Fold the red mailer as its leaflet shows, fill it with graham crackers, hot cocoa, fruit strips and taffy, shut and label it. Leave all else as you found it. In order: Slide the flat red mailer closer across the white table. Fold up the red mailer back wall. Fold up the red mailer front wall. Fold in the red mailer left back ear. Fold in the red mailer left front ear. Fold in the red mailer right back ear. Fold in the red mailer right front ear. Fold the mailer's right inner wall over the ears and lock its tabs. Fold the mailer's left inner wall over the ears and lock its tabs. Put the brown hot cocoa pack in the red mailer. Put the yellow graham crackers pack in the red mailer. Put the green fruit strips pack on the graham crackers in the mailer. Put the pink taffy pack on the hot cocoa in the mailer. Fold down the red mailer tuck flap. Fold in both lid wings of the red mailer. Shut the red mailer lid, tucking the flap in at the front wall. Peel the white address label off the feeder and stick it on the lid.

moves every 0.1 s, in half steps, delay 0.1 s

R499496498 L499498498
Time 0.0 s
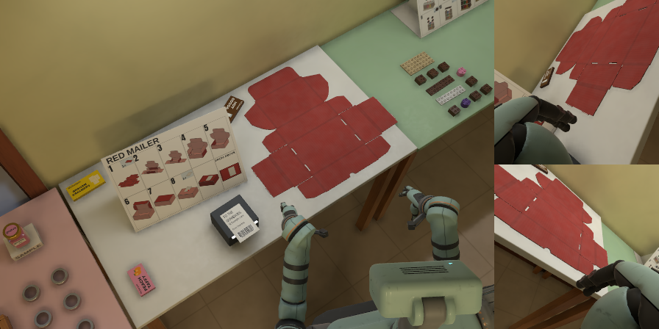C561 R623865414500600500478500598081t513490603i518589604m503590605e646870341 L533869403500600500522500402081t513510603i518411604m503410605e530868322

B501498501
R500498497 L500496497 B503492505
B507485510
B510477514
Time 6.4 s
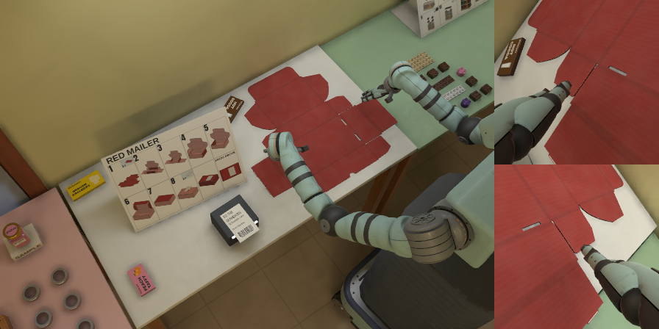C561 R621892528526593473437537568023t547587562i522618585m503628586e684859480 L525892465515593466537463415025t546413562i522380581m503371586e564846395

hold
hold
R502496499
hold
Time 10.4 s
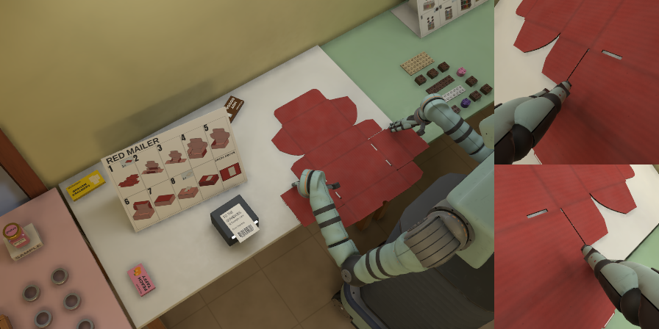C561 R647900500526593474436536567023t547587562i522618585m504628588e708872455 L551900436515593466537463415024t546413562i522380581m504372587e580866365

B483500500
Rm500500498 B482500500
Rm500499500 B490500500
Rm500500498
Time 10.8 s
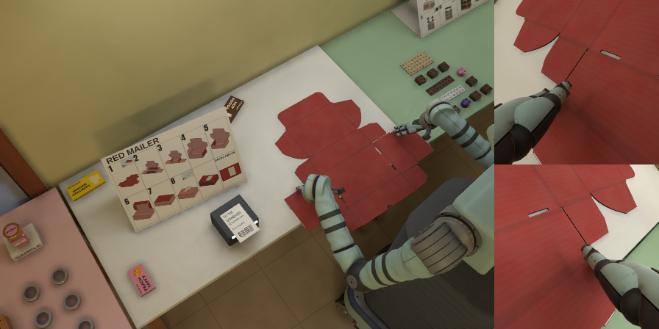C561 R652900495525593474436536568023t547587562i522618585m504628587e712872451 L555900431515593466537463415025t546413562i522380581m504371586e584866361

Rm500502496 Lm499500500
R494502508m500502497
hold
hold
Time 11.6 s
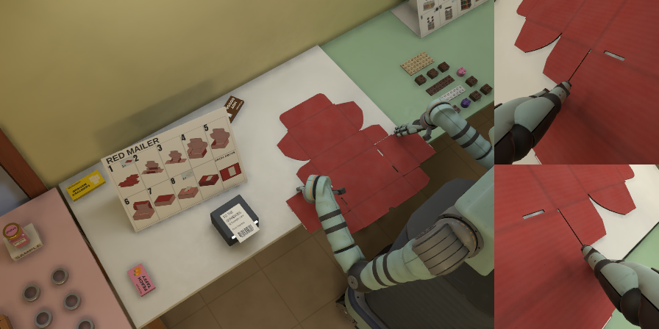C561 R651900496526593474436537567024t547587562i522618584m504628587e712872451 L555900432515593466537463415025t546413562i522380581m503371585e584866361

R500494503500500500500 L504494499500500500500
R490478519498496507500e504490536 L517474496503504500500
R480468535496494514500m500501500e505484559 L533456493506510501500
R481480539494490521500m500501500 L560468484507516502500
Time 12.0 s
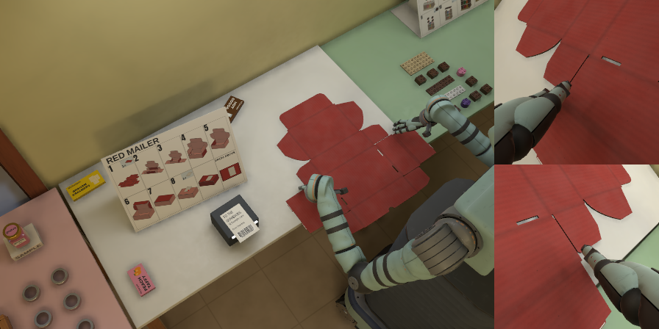C561 R649898499523594473433535566024t547587562i522618584m504629583e712871454 L557897431514593467535465413025t546413562i522380581m503371586e584866360

R485500536492486528500m500500501 L583490475508520501500
R488510533493484532500m500499502 L595502467511524501500
R491516533491484533500m500498503 L600506466511526501500
R490518532490484535500m500499502 L601510465511526501500
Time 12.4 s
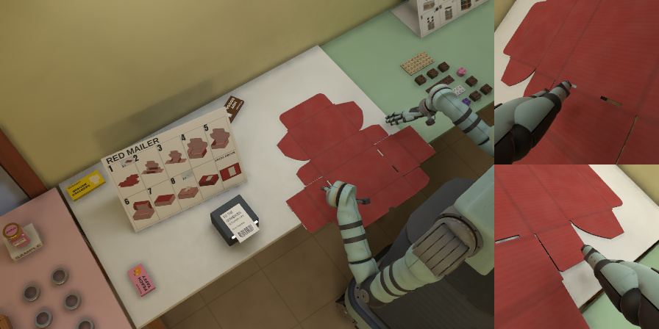C561 R645898507507595469421524556024t547587562i522619584m504629584e715868461 L575895426507596473521472406024t546413562i522380581m503372586e592869351

R488520533491484536500 L602512467511526501500
R488520533493484535500 L601510468513526500500
R490520532491484533500 L600510466513526500500
R490520532491484533500 L595512467511524501500
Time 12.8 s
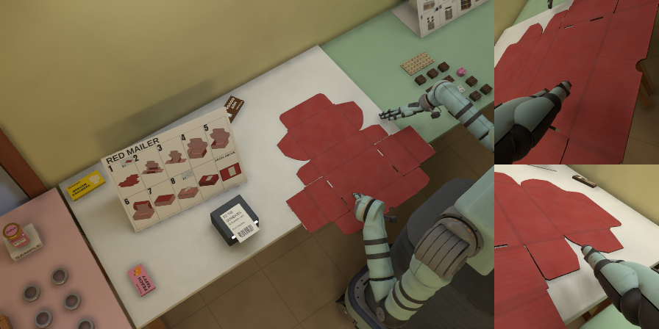C561 R642903514487591461410506544024t547587562i522619584m504629586e715867465 L596898419501598481503481402024t546413562i522380581m503372586e603870337

R490520532491484533500 L585514471510522499500e543488449
R487520531491484533500 L560520478507516499500e529488463
R487518529492484530500 L534526487504508499500
R491510518495490519500 L513528494
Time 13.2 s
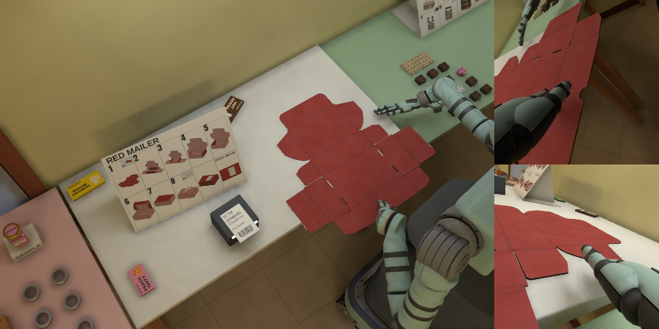C561 R639908521471583452406486532024t547587562i522619584m504629586e708864472 L612902414498599488489487401024t546413562i522380581m503372586e611867326

L503526497
L500524497
L501524494
L500524497m501500500
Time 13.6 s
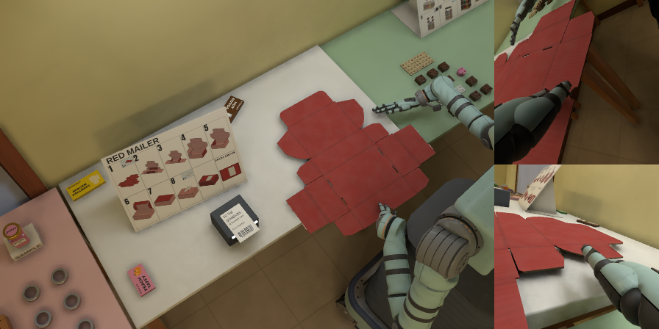C561 R638909522467580450407481530024t547587562i522619584m504629586e704861476 L613908414499599488488488401025t546413562i522380581m503371585e612866324

R497498500 L500522500
R482500500 L499514498
R465500498 L500502497
R458500496
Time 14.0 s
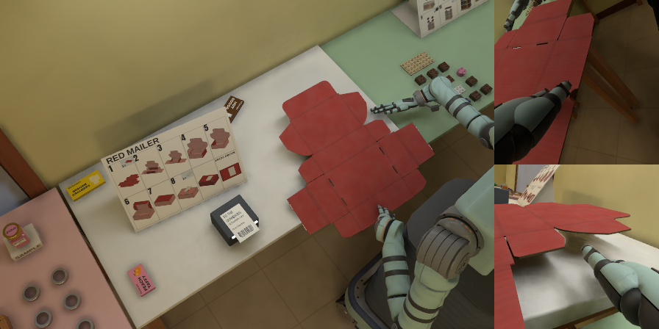C561 R635909522467580450407481530024t547587562i522619584m504629586e703861477 L613912414499599488488488401025t546413562i522380581m504370585e611866324

R459500495
R460498489 Lm500501502
R460498484
R462498482 Lm500501501
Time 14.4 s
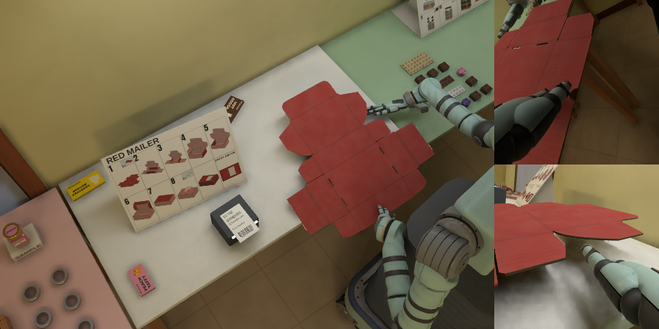C561 R626910521468580450406481530024t547587562i522619584m504629586e696860478 L613912414499599488488488401025t546413562i522380581m504370585e611866324

R465498483 L502496499m500503503
R478498487 L500480500501500502500m500502501
L498462501503500500500m500500499
R500496497 L498456504504502499500m500498496
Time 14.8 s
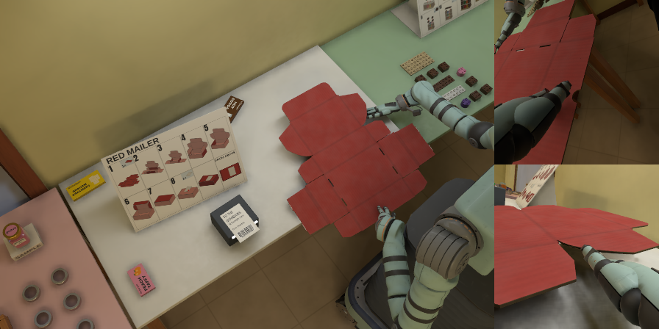C561 R620910518468580450406481530024t547587562i522619584m504629586e693860476 L613909414498599489489489401023t546413562i522380581m504375590e612866324

Ri501502497 L495460512507502499500
L484472531512500495500
Ri501502496 L475484552518502493500
Ri501503496 L466498572523502494500
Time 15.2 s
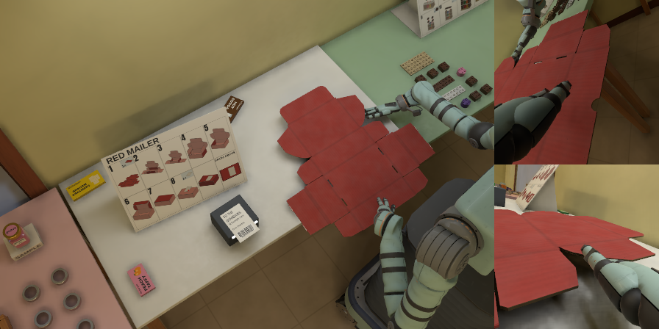C561 R620910518468580450407481530024t547587562i522618584m504629586e693860476 L610902420501600496487496401023t546413562i522380581m504374590e609867325

Ri501503495 L460506586526502491500
Ri501503495 L458510587528504490500m500497496e460508552
Ri501503495 L461516582526504491500
Ri500502495 L471524558522502495500
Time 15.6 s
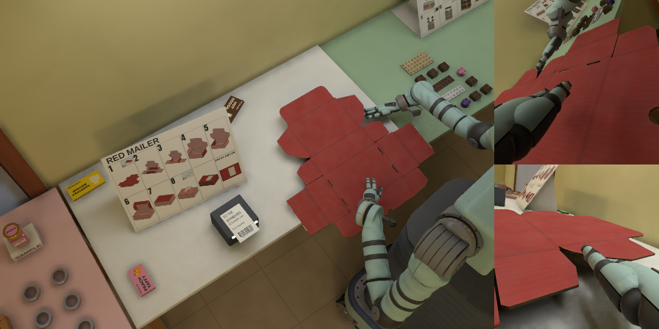C561 R620910518468580450407481530024t547587562i523619583m504629586e693860476 L602904439508599514485515402023t546413562i522380581m504374589e600869336

Ri500502495 L483530533513500497500
Ri500501496 L492536512507500499500
Ri501503495 L497538500
Ri500501498 L501538494
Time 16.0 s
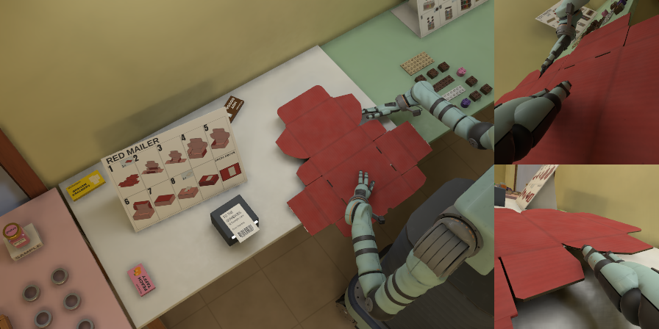C561 R620910518468580450407481530025t547587562i522621579m504629586e693860476 L599912446511597523485524404024t546413562i522380581m504372588e596869342

Ri501500500 L501536492m499500499
L501526492m499504504
Li500502503m499504505
Ri501501500 Lm499506507
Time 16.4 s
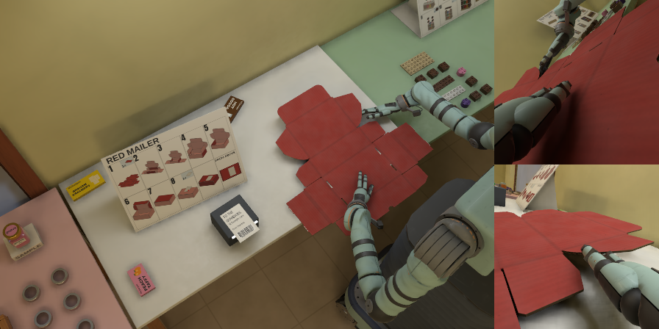C561 R620910518468580450406481530025t547587562i522620580m504629586e693860476 L599916445511596526485527405029t546413562i522377577m504366579e595869341

Li500504506m498507507
R497494500501498502500i502501500 Li500503505m498507508
R486486499501490504500 L500510497m498509509
R473478496499482506500i502500500 Li500505506m499508509
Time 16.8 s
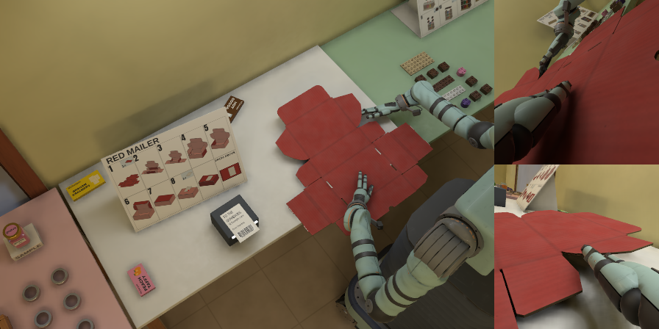C561 R619910518468580450406481529025t547587562i522621580m504629586e692860477 L599916445511596526485528405030t546413562i522376577m504365577e595869341

R477472485501476507500i502501499 Li501505507m499509510
R488468476505472509500i503501499 Lm499510512
R498470473508470509500 Li501506507m499512514
R504472476510470509500i503499501
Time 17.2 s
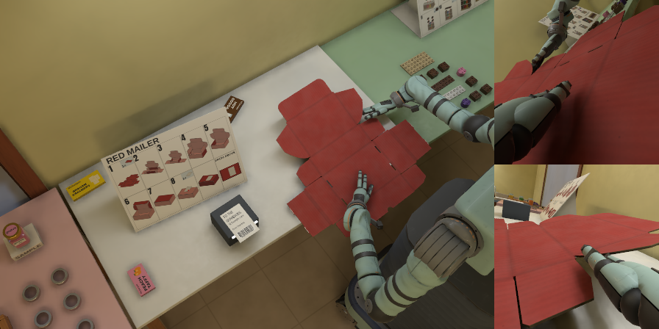C561 R616904515473579446404475511025t547587562i522621580m504629586e688856480 L598916445511596527485529405030t546413562i522376577m504365576e595868341

R508480478516468510500 L502514496m498514516
R507486481519468510500 Li501508508m498514517
R507488484520468509500i503499501 Li500508509m497516519
R508486488522470510500 Lm497517520
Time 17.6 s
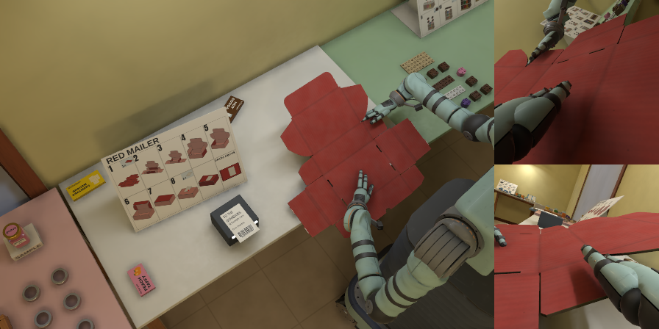C561 R617901511479584450406468486024t547587562i520620582m504629586e687855481 L599915445511595529485530406030t546413562i523377578m505364574e595868340

R508486488526472509500 Li499509510m496518521
R508486488528474508500i506500501 Li499508508m495519521
R510488484529480507500 Li499509509m495519521
R513488478530486508500i507501499e523530468 Lm495518520
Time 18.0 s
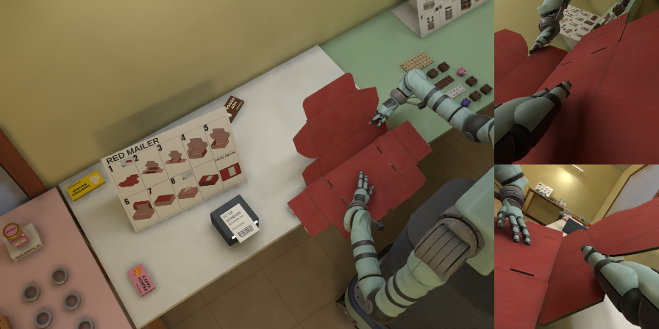C561 R619899509481591462413467463024t547587562i519619583m504629586e688856481 L599915445511595529485530406028t546413562i523379580m505366579e595868340

R519492473528488508500i508501499 Lm495518519
R524498470523492509500 Li499507508m495520519
R530508467518494509500i506501498 Li499508508m496522520
R533516467512494505500i505502497 Li499509509
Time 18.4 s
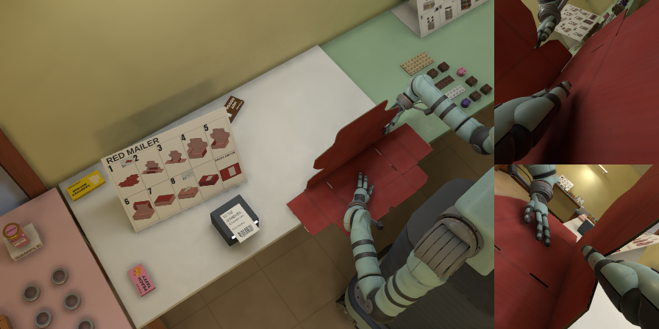C561 R624898504478595479418470451024t547587562i523619583m504629586e695862473 L599916445511595528485529406026t546413562i523379581m504369583e595868340

R532522473507496496500i505502497 Lm496521519
R530526477503498487500i504501498 Li499508508m496521518
R527524483502500480500
R523522486503502479500i502498503 Li499508508m496522518
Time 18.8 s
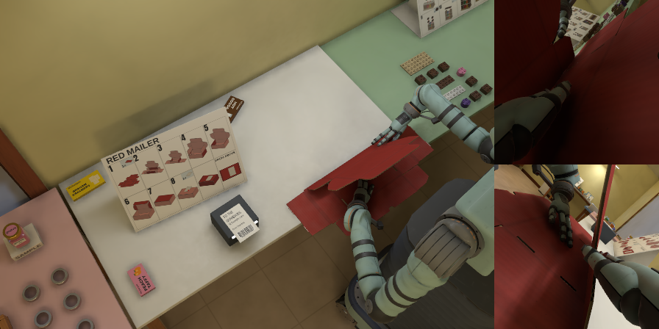C561 R631903499483597483417476449027t547587562i526625576m504629586e702866466 L599915445511595528485530406025t546413562i523380582m504370584e595868340

R516520484505502481500i501496505
R511518485504502483500i500495507
R507514489505500488500 Li499507507
Ri502492512
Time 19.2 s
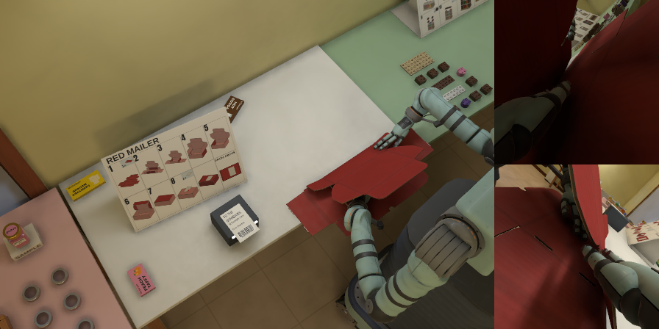C561 R634906497493599484414486451030t547587562i523629569m502631583e704867465 L599915446511595528485530406024t546413562i522381583m503371585e595868341

Ri503490514m503497504 Li500506506
Ri503488516
Ri503487517m504496505 Li500506506m497522517
Ri503486518
Ri503484519m504496505 Li500505506
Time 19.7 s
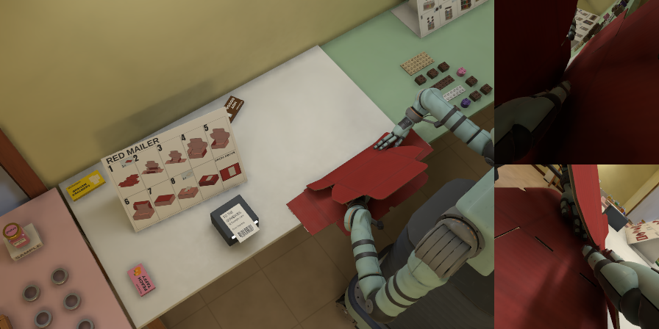C561 R634906496492598484413486452030t547587562i523628569m502631583e705867464 L599915445511595528485530406025t546413562i522380582m503371585e595868340

Ri503483520m505496505 Lm498522518
Ri503482521m505495505 Li500505505
Ri502481521m505495505 Li500505506
Ri502480521m505496504 Li500505505m498523519
